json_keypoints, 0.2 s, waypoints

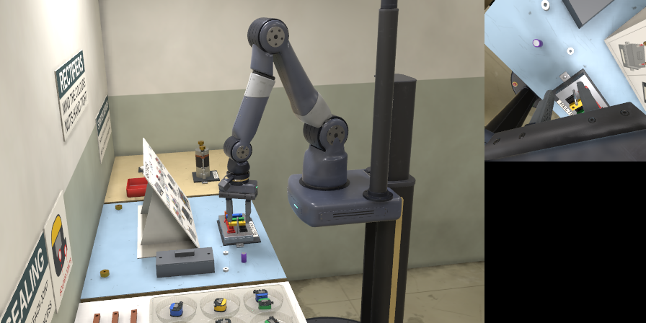R 355 78 97, 1 0 -100, 93 -36 1, 44. Base. Camera 560 1570 771, -14 -94 -31, -99 15 -2
{"arm": {"points": [354.2, 78.5, 216.9, 325.4, 89.8, 96.6, 385.5, 66.9, 97.2]}, "base": [0.0, 0.0, 0.000]}

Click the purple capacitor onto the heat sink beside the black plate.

{"arm": {"points": [355.7, 128.1, 198.3, 329.9, 144.8, 78.1, 384.0, 113.8, 78.4]}, "base": [0.0, 0.2, 0.000]}
